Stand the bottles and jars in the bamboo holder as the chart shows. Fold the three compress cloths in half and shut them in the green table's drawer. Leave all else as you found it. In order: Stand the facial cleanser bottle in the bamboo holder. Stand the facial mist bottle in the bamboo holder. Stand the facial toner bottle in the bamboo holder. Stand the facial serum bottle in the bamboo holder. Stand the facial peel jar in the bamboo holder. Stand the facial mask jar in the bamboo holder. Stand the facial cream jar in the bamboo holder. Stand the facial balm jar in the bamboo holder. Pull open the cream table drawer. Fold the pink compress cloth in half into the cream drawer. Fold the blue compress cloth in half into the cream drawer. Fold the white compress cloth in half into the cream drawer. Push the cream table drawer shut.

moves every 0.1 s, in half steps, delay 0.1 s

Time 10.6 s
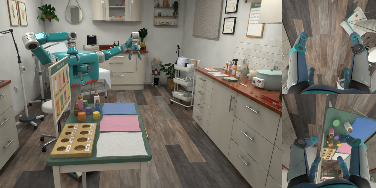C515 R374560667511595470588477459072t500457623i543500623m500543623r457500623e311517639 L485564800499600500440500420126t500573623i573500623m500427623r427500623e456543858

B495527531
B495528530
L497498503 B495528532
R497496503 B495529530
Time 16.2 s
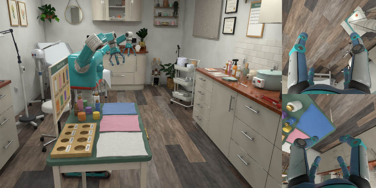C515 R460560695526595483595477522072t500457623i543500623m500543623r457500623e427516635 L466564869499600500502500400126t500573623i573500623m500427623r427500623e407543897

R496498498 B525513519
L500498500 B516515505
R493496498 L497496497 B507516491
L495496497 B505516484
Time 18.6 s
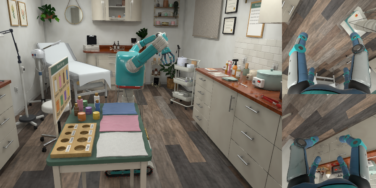C515 R560560717528595486592477531072t500457623i543500623m500543623r457500623e534516654 L550564891499600500512500401126t500573623i573500623m500427623r427500623e489543913

B513500476
R502498499 B517499466
B521498458
R499498498 L502498499 B526497453
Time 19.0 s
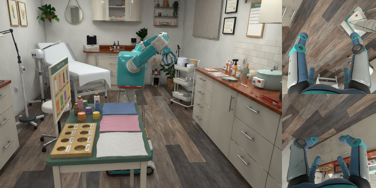C515 R563560714528595484594477526072t500457623i543500623m500543623r457500623e533517652 L561564888500600500507500400126t500573623i573500623m500427623r427500623e502543913

B530496449
B534495444
L500498497 B537493442
R500498497 B541491443
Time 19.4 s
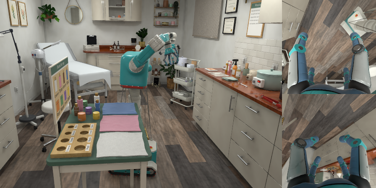C515 R566560702525595480597477512072t500457623i543500623m500543623r457500623e527517646 L591564875499600500492500400126t500573623i573500623m500427623r427500623e536543908

B544490445
B546489447
B548488445
B551486443
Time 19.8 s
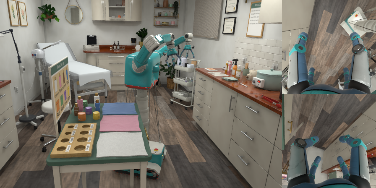C515 R568560685520595476597477491072t500457623i543500623m500543623r457500623e518517638 L630564848499600500470500405126t500573623i573500623m500427623r427500623e583543893

B553484440
B555483436
B557481435
B559479435
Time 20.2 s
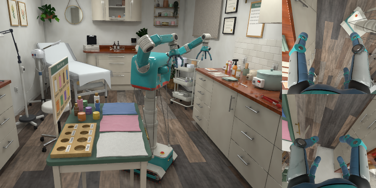C515 R568560664513595471591477466072t500457623i543500623m500543623r457500623e506517631 L670564806499600500447500415126t500573623i573500623m500427623r427500623e642543857

L500498497 B559478433
B559477433
B559475436
B558474437
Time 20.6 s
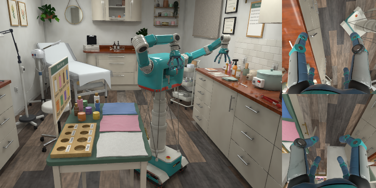C515 R565560647506595469581477447072t500457623i543500623m500543623r457500623e498517628 L695564762499600500429500429126t500573623i573500623m500427623r427500623e675543823

B556472437
B554471440
B552469444
B550467447
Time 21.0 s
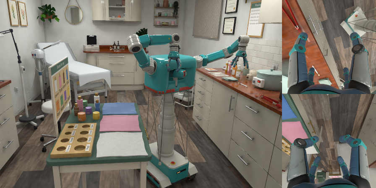C515 R557560628499595468566477429072t500457623i543500623m500543623r457500623e489517626 L712564709499600500414500448126t500573623i573500623m500427623r427500623e707543773

R497498500 B547466450
B543464455
B540463460
B537461465
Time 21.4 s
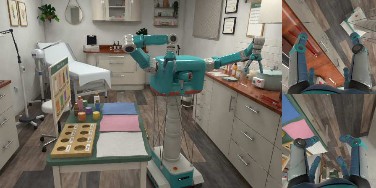C515 R546560612491595470548477415072t500457623i543500623m500543623r457500623e478517626 L715564655499600501405500469126t500573623i573500623m500427623r427500623e727543714

B533460469
L498498501 B528459475
B525457482
L500496506 B520456488
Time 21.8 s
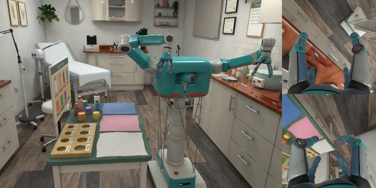C515 R539560604487595471536477410072t500457623i543500623m500543623r457500623e474517627 L712564624500600501402500482126t500573623i573500623m500427623r427500623e731543686

B515455494
B511454500
R501496504 B507453507
B503453514
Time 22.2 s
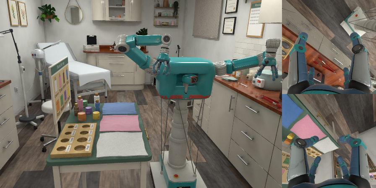C515 R533560599485595472529477407072t500457623i543500623m500543623r457500623e471517628 L708564605500600501400500491126t500573623i573500623m500427623r427500623e732543665

B504452518
B513453509
B529454512
L500502487 B543455519
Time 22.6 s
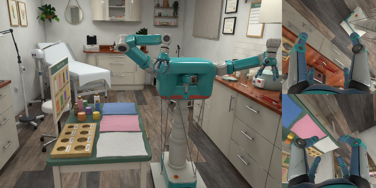C515 R533559598485595472528476407072t500457623i543500623m500543623r457500623e471517625 L707564602500600500400500492126t500573623i573500623m500427623r427500623e731543660

B552457521
B555457521
B552458522
B545459522
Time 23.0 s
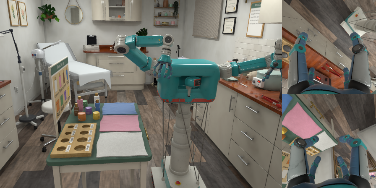C515 R534560576485595473527477406072t500457623i543500623m500543623r457500623e472517606 L708564579500600501400500493126t500573623i573500623m500427623r427500623e733543639

B533459523
B518459523
hold
hold
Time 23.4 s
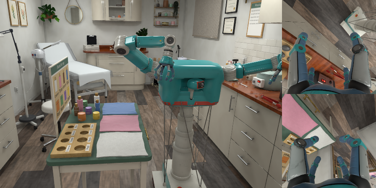C515 R536560561485595473529478407072t500457623i543500623m500543623r457500623e474517589 L710564567500600501400500491126t500573623i573500623m500427623r427500623e734543630

hold
hold
hold
hold
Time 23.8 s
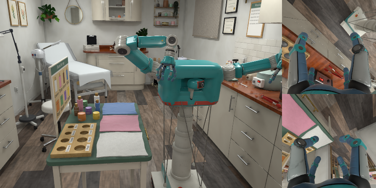C515 R538560561486595472530477407072t500457623i543500623m500543623r457500623e475517588 L711564570500600501401500489126t500573623i573500623m500427623r427500623e734543631

hold
hold
hold
B501500500
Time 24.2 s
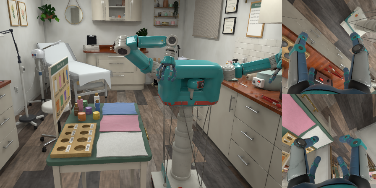C515 R538560561486595472531477408072t500457623i543500623m500543623r457500623e475517588 L712564571500600501401500489126t500573623i573500623m500427623r427500623e734543631

B507500500
B521500498
B536500498
B547502510
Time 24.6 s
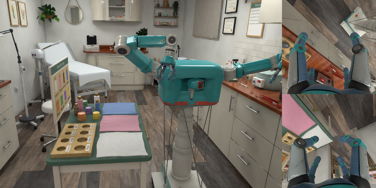C515 R536559557485595471529476407072t500457623i543500623m500543623r457500623e474517581 L710564564500600500400500490126t500573623i573500623m500427623r427500623e735543620

B553502509
B554503507
B550503505
B542503503
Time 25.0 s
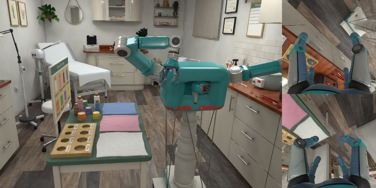C515 R540560535486595472530477407072t500457623i543500623m500543623r457500623e477517563 L714564544500600501401500489126t500573623i573500623m500427623r427500623e737543605

B527503500
B513503496
B506504489
B506503481
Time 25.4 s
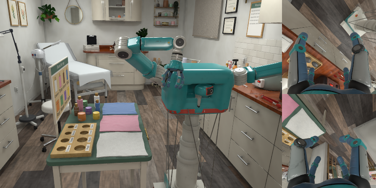C515 R542560522486595472531478408072t500457623i543500623m500543623r457500623e479517550 L716564533499600501401500488126t500573623i573500623m500427623r427500623e738543595

B509503471
L499500496 B513502461
L499498498 B517501451
R498498501 L499498498 B520500443
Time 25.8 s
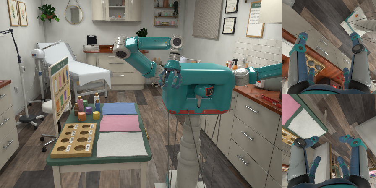C515 R536560522484595473524477406072t500457623i543500623m500543623r457500623e475517555 L710564520500600500400500496126t500573623i573500623m500427623r427500623e737543575

B523499435
R498498501 L499498498 B526497428
B529495423
R497498500 L496498498 B532493422
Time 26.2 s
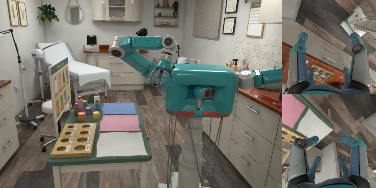C515 R522560525479595476506477403072t500457623i543500623m500543623r457500623e467517569 L693564489500600500401499514126t500573623i573500623m500427623r427500623e728543536

B533492426
B533490432
B534487439
B534485440
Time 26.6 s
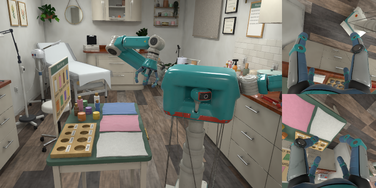C515 R504560532473595483480477405072t500457623i543500623m500543623r457500623e463517589 L659564453500600501408500540126t500573623i573500623m500427623r427500623e706543489

L500498500 B534483441
B534482444
B532480448
B530478453
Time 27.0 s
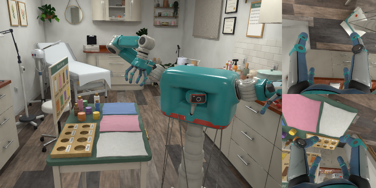C515 R491560539471595488462477411072t500457623i543500623m500543623r457500623e462517601 L628564431500600501418500557126t500573623i573500623m500427623r427500623e685543461

B528477460
R500498500 B524475468
B520474476
L504496502 B517473486
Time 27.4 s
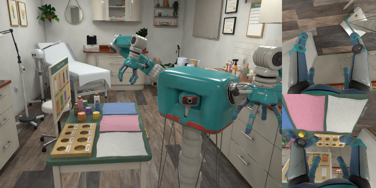C515 R481560547469595494446477419072t500457623i543500623m500543623r457500623e464517614 L594564415500600501430500572126t500573623i573500623m500427623r427500623e657543434

B513472495
L503498503 B508471504
B503470513
R505496503
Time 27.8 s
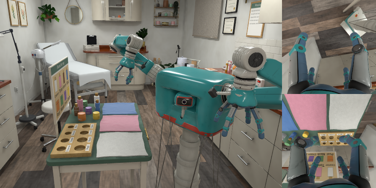C515 R475560550469595497440477424072t500457623i543500623m500543623r457500623e464517618 L579564410501600501436500577126t500573623i573500623m500427623r427500623e643543424

hold
R500498500 L500498500
hold
hold
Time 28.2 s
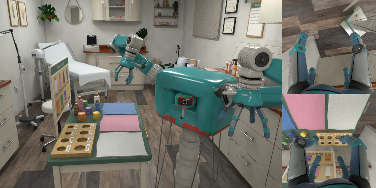C515 R476560547469595496442477422072t500457623i543500623m500543623r457500623e462517615 L583564410500600501434500575126t500573623i573500623m500427623r427500623e646543426

hold
hold
R498500510 B500500500
R493502519500502500500
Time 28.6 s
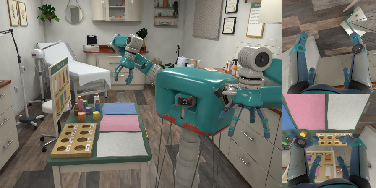C515 R476560547469595496442477422072t500457623i543500623m500543623r457500623e462517615 L583564410500600501434500575126t500573623i573500623m500427623r427500623e646543426

R483506535500504500500
R480508554500506500500 L500496503
R473512570499508498500
R465516579500510497500
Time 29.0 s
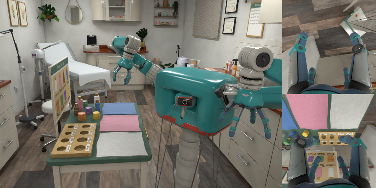C515 R472562554469595496440477423072t500457623i543500623m500543623r457500623e462520622 L584564410500600501433500575126t500573623i573500623m500427623r427500623e647543427

R461518585502510499500 L498498501
R464516585500510500500
R466516584500510500500
R464516582502510499500 L504498502
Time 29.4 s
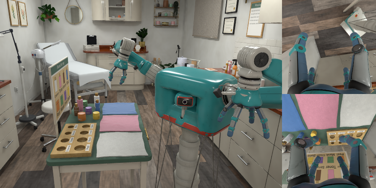C515 R465566572470595498434478428072t500457623i543500623m500543623r457500623e468530642 L583564410500600501434500575126t500573623i573500623m500427623r427500623e646543426

R463518581502510499500 L503498500
R462518582500508500500
R463516583500508500500e556548560 L503496500
R463516583502510499500e554544552 L504496502
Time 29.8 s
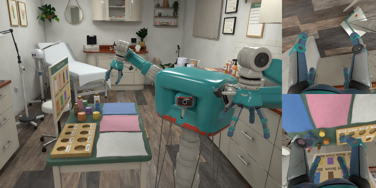C515 R456571592471596501429479433072t500457623i543500623m500543623r457500623e482542661 L583564410500600501434500575126t500573623i573500623m500427623r427500623e646543426

R463516581502510499500
R462518582502510499500
R462516582500510500500
R464516582500510500500
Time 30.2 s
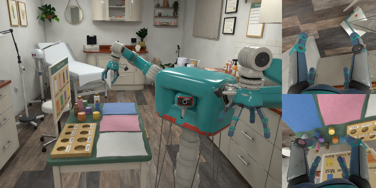C515 R449574607472596503424480438072t500457623i543500623m500543623r457500623e491548668 L584564410500600501434500575126t500573623i573500623m500427623r427500623e646543426

R464518582502510499500
R462518582502510499500
R462516582500510500500
R463516583500510500500
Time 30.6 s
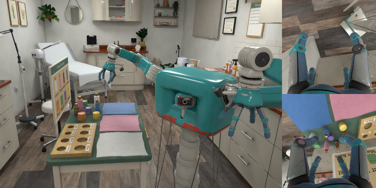C515 R441579625473596505420481443072t500457623i543500623m500543623r457500623e501551673 L584564410500600501434500575126t500573623i573500623m500427623r427500623e646543426

R463518581500508500500
R462520579502508499500
R462526573502508499500
R467534564500508500500
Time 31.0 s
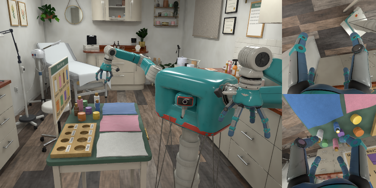C515 R433583643474596507416481449072t500457623i543500623m500543623r457500623e506552674 L584564410500600501434500575126t500573623i573500623m500427623r427500623e646543426

R468544553500506500500e501510502
R471554543500504500500e494512500
R472564532500504500500e494508500
R474570522e487506497
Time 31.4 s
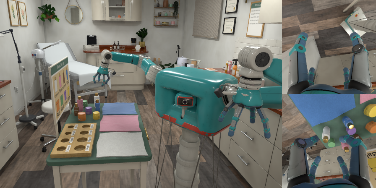C515 R425595656476597508414482453072t500457623i543500623m500543623r457500623e506553674 L584564410500600501434500575126t500573623i573500623m500427623r427500623e646543426

R479566512
R484558506
R490542503
R494526502
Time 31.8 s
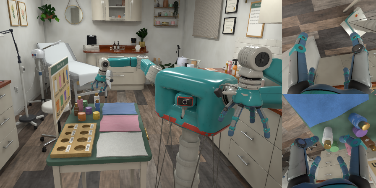C515 R421609658476597508413482454072t500457623i543500623m500543623r457500623e503554674 L584564410500600501434500575126t500573623i573500623m500427623r427500623e646543426

R498512501
hold
hold
hold
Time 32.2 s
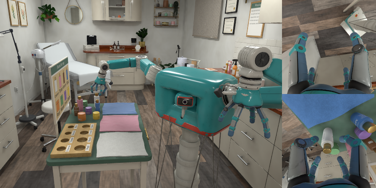C515 R421611658476597508413482454072t500457623i543500623m500543623r457500623e503554674 L584564410500600501434500575126t500573623i573500623m500427623r427500623e646543426

hold
hold
R501496502
hold
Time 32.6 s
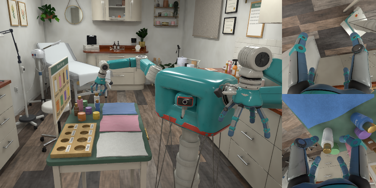C515 R421611658476597508413482454072t500457623i543500623m500543623r457500623e503554674 L584564410500600501434500575126t500573623i573500623m500427623r427500623e646543426

R500496500
hold
hold
R500506503
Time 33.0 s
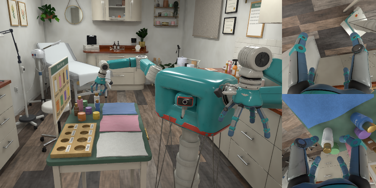C515 R421611658476597508413482454072t500457623i543500623m500543623r457500623e503554674 L584564410500600501434500575126t500573623i573500623m500427623r427500623e646543426

R497516505
R492532506e488486495
R490544506e482476491
R491550508e478476490
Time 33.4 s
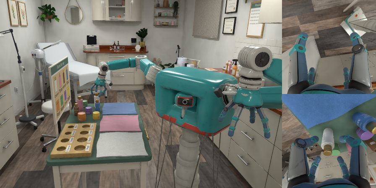C515 R420615659476597508413482454072t500457623i543500623m500543623r457500623e502553673 L584564410500600501434500575126t500573623i573500623m500427623r427500623e646543426

R492550509e478482490
R494538505e482488491
R495524504
R498508501
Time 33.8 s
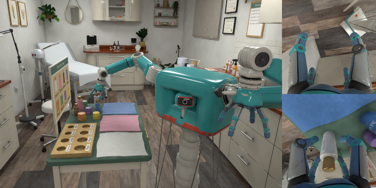C515 R418626661475597509413482454072t500457623i543500623m500543623r457500623e496548671 L584564410500600501434500575126t500573623i573500623m500427623r427500623e646543426

hold
hold
hold
hold
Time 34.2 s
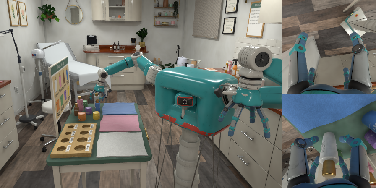C515 R418627661475597509413482454072t500457623i543500623m500543623r457500623e496548671 L584564410500600501434500575126t500573623i573500623m500427623r427500623e646543426

hold
hold
hold
R498498501t500503500i497500500m500497500r503500500
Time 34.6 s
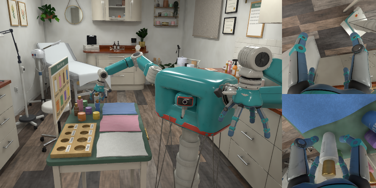C515 R418627661475597509413482454072t500457623i543500623m500543623r457500623e496548671 L584564410500600501434500575126t500573623i573500623m500427623r427500623e646543426

Rt500505500i495500500m500495500r505500500
hold
R501498502t500505500i495500500m500495500r505500500
Rt500505500i495500500m500495500r505500500
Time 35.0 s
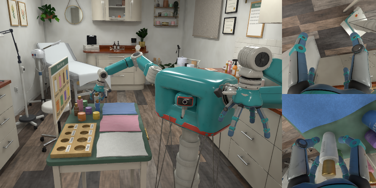C515 R417627661475597509413482454065t500461623i539500623m500539623r461500623e496548670 L584564410500600501434500575126t500573623i573500623m500427623r427500623e646543426

Rt500505500i495500500m500495500r505500500
Rt500505500i495500500m500495500r505500500
Rt500505500i495500500m500495500r505500500
Rt500505500i495500500m500495500r505500500
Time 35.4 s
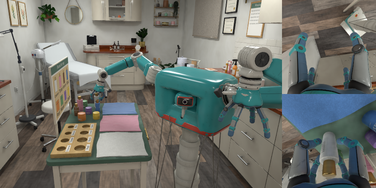C515 R417627661475597509413482454053t500467623i533500623m500533623r467500623e496548671 L584564410500600501434500575126t500573623i573500623m500427623r427500623e646543426

Rt500505500i495500500m500495500r505500500
Rt500505500i495500500m500495500r505500500
Rt500505500i495500500m500495500r505500500
Rt500505500i495500500m500495500r505500500
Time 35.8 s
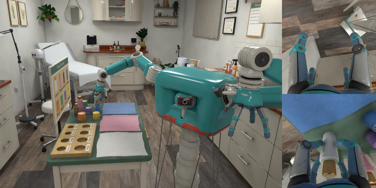C515 R417627661475597509413482454043t500473623i529500623m500529623r471500623e496548671 L584564410500600501434500575126t500573623i573500623m500427623r427500623e646543426

Rt500499500i498500500m500501500r505500500
Rt500503498i495500498m500495498r504500498
Rt500508497i489500496m500488496r511500496
Rt500513495i483500493m500482493r516500493
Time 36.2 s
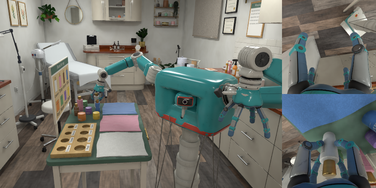C515 R417627661475597509413482454041t500474623i527500623m500528623r474500624e496548671 L584564410500600501434500575126t500573623i573500623m500427623r427500623e646543426

Rr516500493
hold
hold
R500488500r515500494
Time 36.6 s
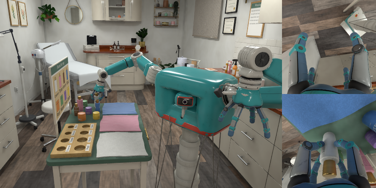C515 R417627661476597508413482454037t500476623i526500623m500526623r475500623e496548671 L584564410500600501434500575126t500573623i573500623m500427623r427500623e646543426

R500476500
R500458500
R500442497
R499428483500498500500
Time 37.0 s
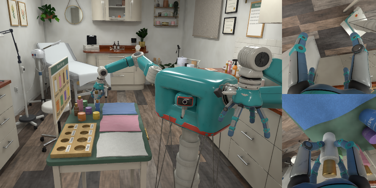C515 R417619661475597508413482454037t500476623i526500623m500526623r475500622e498548671 L584564410500600501434500575126t500573623i573500623m500427623r427500623e646543426

R496420470500494500500
R492420457500492500500
R489426447500492500500e484498493
R490436435500492500500
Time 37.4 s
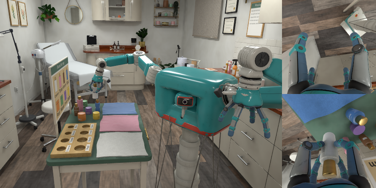C515 R416605654475597507415482450037t500476623i526500623m500526623r475500622e498546671 L584564410500600501434500575126t500573623i573500623m500427623r427500623e646543426

R491450430500490500500
R493468420500488500500
R495484413500486500500
R497494409500486500500
